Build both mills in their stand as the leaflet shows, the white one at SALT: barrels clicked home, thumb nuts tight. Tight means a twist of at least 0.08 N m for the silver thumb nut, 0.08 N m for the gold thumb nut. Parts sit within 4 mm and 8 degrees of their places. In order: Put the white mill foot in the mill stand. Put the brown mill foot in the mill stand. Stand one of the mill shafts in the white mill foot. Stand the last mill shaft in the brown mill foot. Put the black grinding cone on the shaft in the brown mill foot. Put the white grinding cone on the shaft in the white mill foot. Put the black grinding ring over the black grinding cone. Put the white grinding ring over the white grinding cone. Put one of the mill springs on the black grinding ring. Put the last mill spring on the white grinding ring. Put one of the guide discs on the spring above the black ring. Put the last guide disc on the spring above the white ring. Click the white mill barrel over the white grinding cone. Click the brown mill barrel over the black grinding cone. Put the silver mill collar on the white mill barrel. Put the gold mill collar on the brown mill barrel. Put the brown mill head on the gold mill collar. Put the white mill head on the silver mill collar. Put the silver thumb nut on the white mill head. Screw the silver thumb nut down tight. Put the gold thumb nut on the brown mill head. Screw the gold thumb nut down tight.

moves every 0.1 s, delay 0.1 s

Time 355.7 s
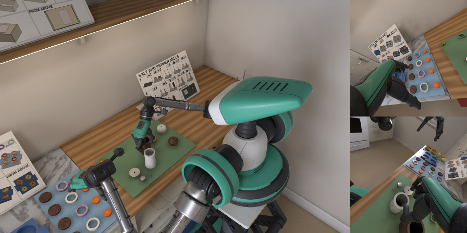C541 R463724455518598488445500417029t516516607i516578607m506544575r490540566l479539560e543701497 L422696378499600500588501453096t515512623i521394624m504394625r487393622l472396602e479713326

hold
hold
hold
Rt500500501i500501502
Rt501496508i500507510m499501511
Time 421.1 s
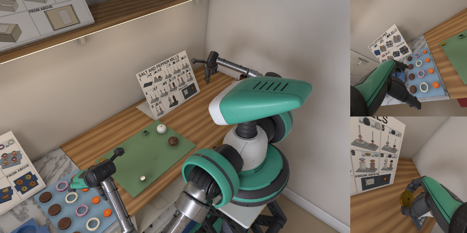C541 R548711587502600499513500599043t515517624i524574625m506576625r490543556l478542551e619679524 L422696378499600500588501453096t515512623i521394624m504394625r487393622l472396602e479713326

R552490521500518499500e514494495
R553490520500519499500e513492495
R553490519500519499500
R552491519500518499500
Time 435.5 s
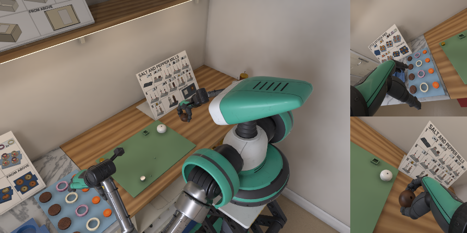C541 R511726516499600500440500580045t515515624i524575626m506576625r490543556l478542551e606686526 L422696378499600500588501453096t515512623i521394624m504394625r487393622l472396602e479713326

R531476543500517500500
R532477543501517500500
R533478543501517499500
R534480542500517499500
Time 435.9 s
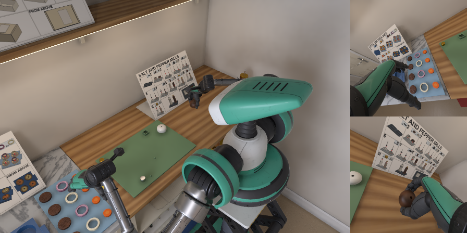C541 R524716535499600500462500593045t515515624i524575626m506576625r490543556l478542551e618681524 L422696378499600500588501453096t515512623i521394624m504394625r487393622l472396602e479713326

R535481542500518500500
R537483541500518500500
R539484540501518500500
R540486540501518500500
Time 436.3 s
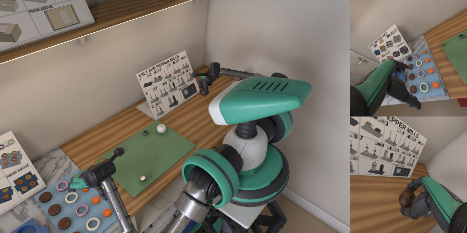C541 R538708552499600500487500599045t515515624i524575626m506576625r490543556l478542551e626678521 L422696378499600500588501453096t515512623i521394624m504394625r487393622l472396602e479713326

R541487539501518500500
R542490538500518500500t503530493
R543491537500519499500
R545492536501519499500
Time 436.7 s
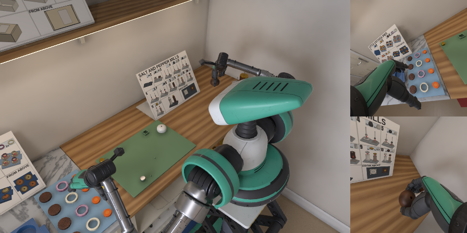C541 R556703569498600500513500599045t515515624i524575626m506576625r490543556l478542551e632677518 L422696378499600500588501453096t515512623i521394624m504394625r487393622l472396602e479713326

R545494535501518500500
R546496534501518500500
R547496533501519500500
R547497532501519500500
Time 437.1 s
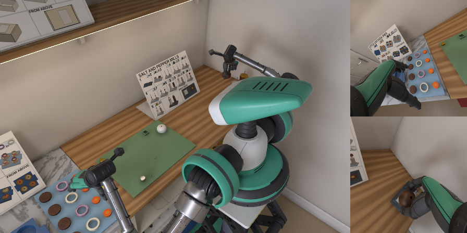C541 R575701584499600501539500592045t515515624i524575626m506576625r490543556l478542551e635676516 L422696378499600500588501453096t515512623i521394624m504394625r487393622l472396602e479713326

R547498532501518499500e500496501
R547498532501518499500
R547497533501518500500
R546499532501518500500
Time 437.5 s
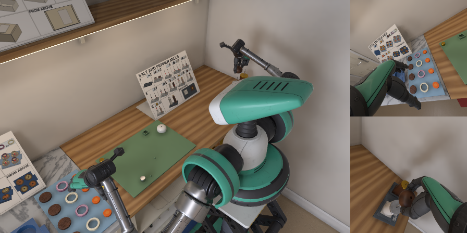C541 R595700598499600501563500578045t515515624i524575626m506576625r490543556l478542551e635675516 L422696378499600500588501453096t515512623i521394624m504394625r487393622l472396602e479712326

R543501530501517499500
R530508521501512499500
R516515512501507499500
R506511505
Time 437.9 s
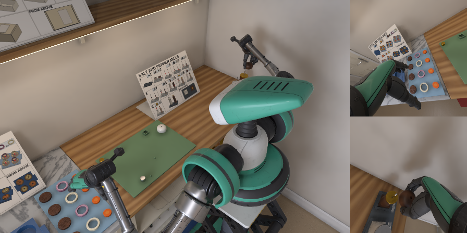C541 R612701610499600501579500562045t515515624i524575626m506576625r490543556l478542551e630675519 L422696379499600500588501453096t515512623i521394624m504394625r487393622l472396602e479713326

R501504501
hold
hold
hold
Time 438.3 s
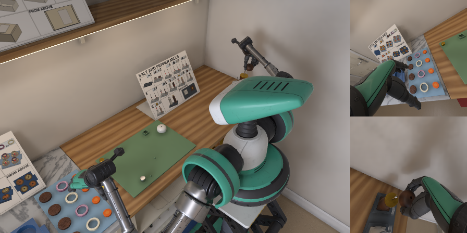C541 R614704611500600502580499560045t515515624i524575626m506576625r490543556l478542551e629676519 L422696378499600500588501453096t515512623i521394624m504394625r487393622l472396602e479713326

R497500504
R495501507
R493502508
R493501508501500500500
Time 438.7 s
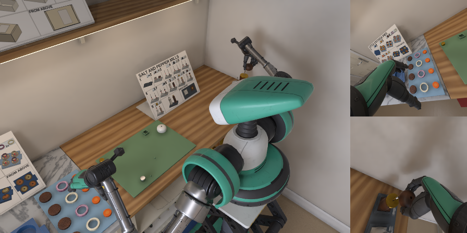C541 R613704612500600502580499560045t515515624i524575626m506576625r490543556l478542551e627676520 L422696378499600500588501453096t515512623i521394624m504394625r487393622l472396602e479713326

R493501509
R494501508
R496503505
R499504502
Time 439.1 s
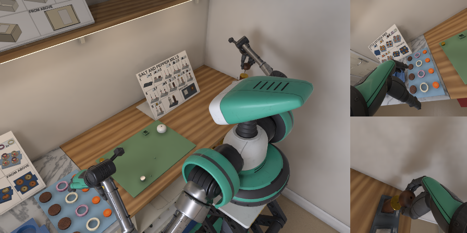C541 R610705616499600503580499560045t515515624i524575626m506576625r490543556l478542551e622677523 L422696378499600500588501453096t515512623i521394624m504394625r487393622l472396602e479713326

R501506500
R501507499
R500511499
R500515500
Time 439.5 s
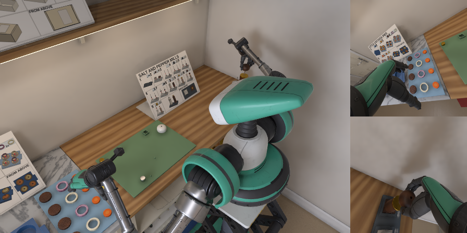C541 R610708617500600503580499560045t515515624i524575626m506576625r490543556l478542551e622677522 L422696378499600500588501453096t515512623i521394624m504394625r487393622l472396602e479713326

R500517500500500501500
R500516500e505500498
R500512500
R500508500
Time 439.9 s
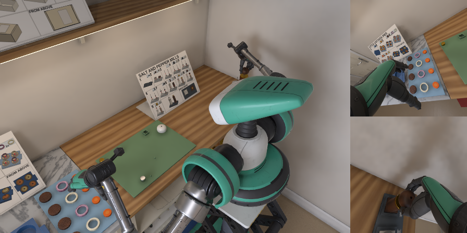C541 R609715617499600503580499560045t515515624i524575626m506576625r490543556l478542551e624678522 L422696378499600500588501453096t515512623i521394624m504394625r487393622l472396602e479713326

R500506499
R500506499
R500504500
hold
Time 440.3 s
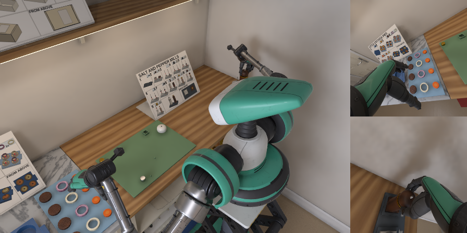C541 R609718616499600503580499560045t515515624i524575626m506576625r490543556l478542551e624679522 L422696378499600500588501453096t515512623i521394624m504394625r487393622l472396602e479713326

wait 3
Rt501515498i499492499m500492498
Rt500501500i500499500m500499500
Rt500499500i500501500m500501500
Rt500499500i500502500m500502500
Rt500499500i500502500m500502500
Rt500498500i500503500m500503500
Rt500493500i500508500m500508500r500500503l500499503
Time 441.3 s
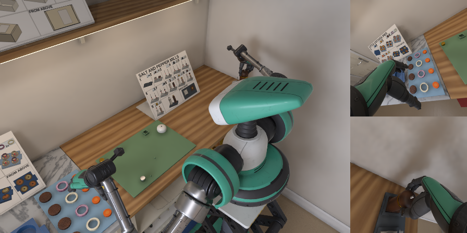C541 R609718617499600503580499560051t515512625i524578626m506579625r490543556l478542551e624679522 L422696378499600500588501453096t515512623i521394624m504394625r487393622l472396602e479713326

Rt500492500i500510500m500509500r500499504
Rr500497505l501498506
Rt500498500r500498505l501500504
R501493500r500500504l500500503
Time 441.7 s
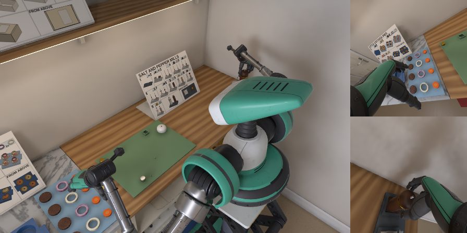C541 R609718617499600503580499560068t515505625i524588626m506588625r490540561l478540556e624679522 L422696378499600500588501453096t515512623i521394624m504394625r487393622l472396602e479713326

R500483500r500501503l500500502
R493472497500499500500r500500502
R483464491500497500500r500500502
R470468485500494500500l501500501
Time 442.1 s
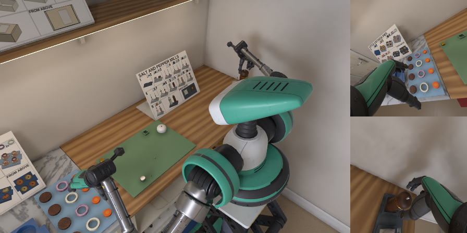C541 R607710616499600503580499560068t515505625i524588626m506588625r490541565l478540558e624678522 L422696378499600500588501453096t515512623i521394624m504394625r487393622l472396602e479713326

R459482480500492499500r500500501
R452495477499490499500
R451500475499490500500l500499501
R451501475499490500500
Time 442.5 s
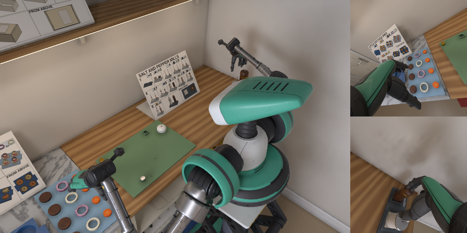C541 R590703607499600503572498570068t515505625i524588626m506588625r490541566l479540559e623677522 L422696378499600500588501453096t515512623i521394624m504394625r487393622l472396602e479713326

R450502475499490500500e493500502
R449502475499490501500
R451502474499490501500
R452504473499490500500
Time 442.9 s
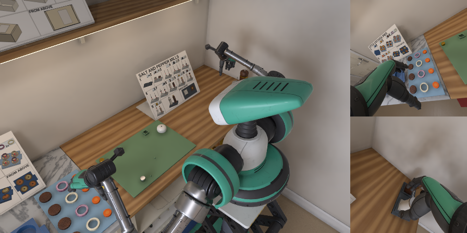C541 R569704596499600503561499579068t515505625i524588626m506588625r490541566l479539560e620677523 L422696378499600500588501453096t515512623i521394624m504394625r487393622l472396602e479713326

R452505472499490500500
R453506471499490500500
R454507471499490500500
R455509470499490500500e480502504
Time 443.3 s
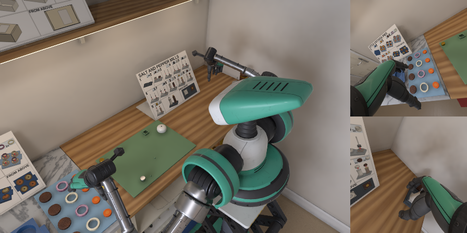C541 R549706584499600502549499587068t515505625i524588626m506588625r490541566l479539560e613679525 L422696378499600500588501453096t515512623i521394624m504394625r487393622l472396602e479713326

R456510469499490500500
R457511468500491500500
R457513467500491500500
R458514466499490500500
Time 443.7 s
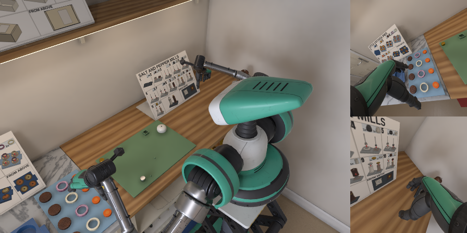C541 R531711571499600501536499593068t515505625i524588626m506588625r490541566l479539560e605681526 L422696378499600500588501453096t515512623i521394624m504394625r487393622l472396602e479713326

R459514466499490500500e476505500
R461516465500491500500
R462517464500491500500
R463519464499490500500
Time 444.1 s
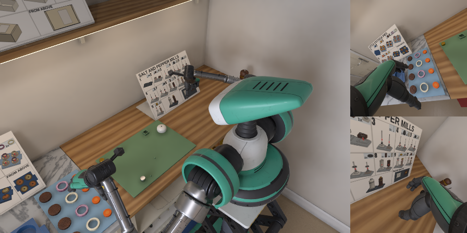C541 R514717556500600501523499597068t515505625i524588626m506588625r490541566l479539560e594684526 L422696378499600500588501453096t515512623i521394624m504394625r487393622l472396602e479713326

R464520464499490500500
R465521463500491500500e473508494
R465521463500491500500e473507493
R465520463500491500500e472508491
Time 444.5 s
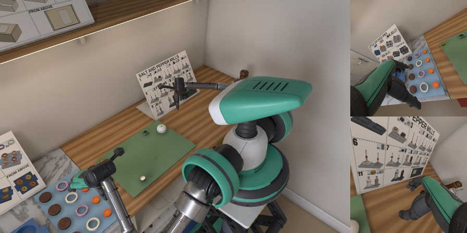C541 R499726541500600500509499600068t515505625i524588626m506588625r490541566l479539560e582688524 L422696378499600500588501453096t515512623i521394624m504394625r487393622l472396602e479713326

R465521462499491500500e471510489
R465521463499491501500
R467521464500491500500
R471517468500492500500
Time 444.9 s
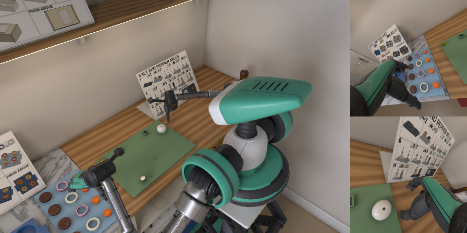C541 R484735525500600500496500600068t515505625i524588626m506588625r490541566l479539560e570692520 L422696378499600500588501453096t515512623i521394624m504394625r487393622l472396602e479713326

R478513475500494501500
R487508485500497501500
hold
R499500499500499500500
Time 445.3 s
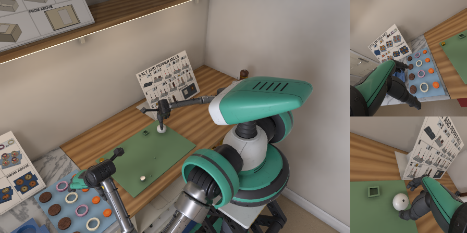C541 R476740516500600500489500599068t515505625i524588626m506588625r490541566l479539560e561695515 L422696378499600500588501453096t515512623i521394624m504394625r487393622l472396602e479713326

hold
hold
hold
R500508500
R501516500e502504500
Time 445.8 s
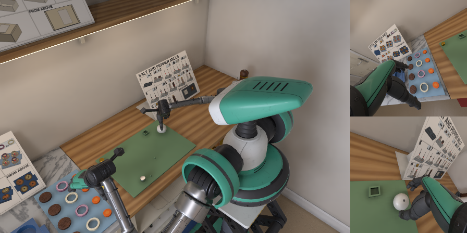C541 R476740516500600500488500599068t515505625i524588626m506588625r490541566l479539560e561695514 L422696378499600500588501453096t515512623i521394624m504394625r487393622l472396602e479713326

R501519500500500501500e501506499
R500516501e502505499
R500514500
R501511500
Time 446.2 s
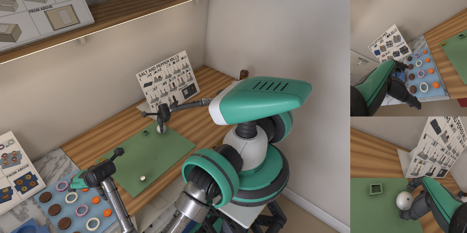C541 R476747516500600500488500599068t515505625i524588626m506588625r490541566l479539560e561698514 L422696378499600500588501453096t515512623i521394624m504394625r487393622l472396602e479713326

R501506500
hold
hold
hold
hold
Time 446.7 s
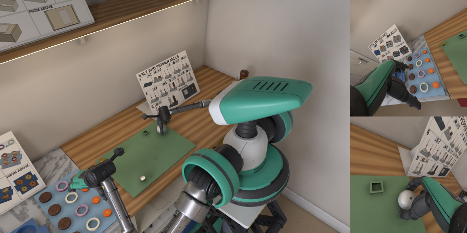C541 R476750516499600500488500599068t515505625i524588626m506588625r490541566l479539560e562699514 L422696378499600500588501453096t515512623i521394624m504394625r487393622l472396602e479713326

Rt500504500i499496500m500495500
hold
Rt500504500m500495500
Rt500504500i500496500m500495500
Ri500496500m500495500
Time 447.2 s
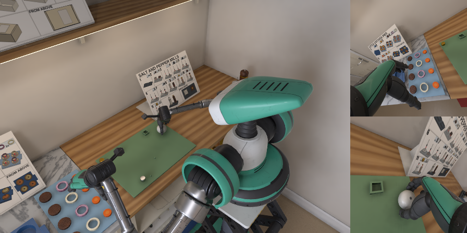C541 R476750516499600500488500599059t515509625i523584626m506583625r490541566l479539560e562699514 L422696378499600500588501453096t515512623i521394624m504394625r487393622l472396602e479713326

Rt500504500i500496500m500495500
Rt500504500i500495500m500495500
Rt500504500i500495500m500495500
Rt500499500i500495500m501500500
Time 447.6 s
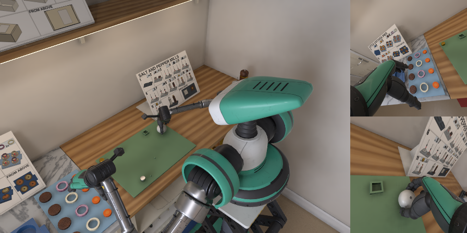C541 R476750516499600500488500599050t515513625i523578626m506577626r490541566l479539560e562699514 L422696378499600500588501453096t515512623i521394624m504394625r487393622l472396602e479713326

Ri500494500
Rt500507499i500497499m500496499
Rt501520497i500494498m499491497r500500497l501501498
R500498500t502530494i499490497m499487496
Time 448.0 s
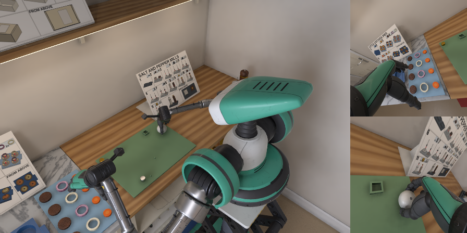C541 R476750516500600500488500599048t515513624i524575625m506576625r490541566l479539560e562699514 L422696378499600500588501453096t515512623i521394624m504394625r487393622l472396602e479713326

R500495500t502530494i499488498m500486496r500500497l501500497
R500491500i498486498m500484496r500500497l500500497
R500487500
R500482500t501529493r500500497l500500498
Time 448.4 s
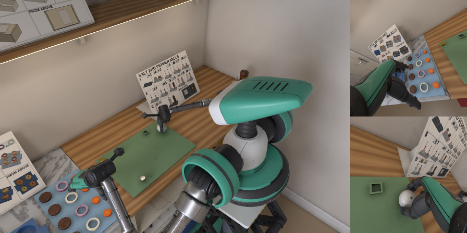C541 R476748516499600500488500599045t516515624i524575625m506576625r490540562l479539556e562698514 L422696378499600500588501453096t515512623i521394624m504394625r487393622l472396602e479713326

R500478500r500500497l501501498
R500481500
Rr500501497l500501498
hold
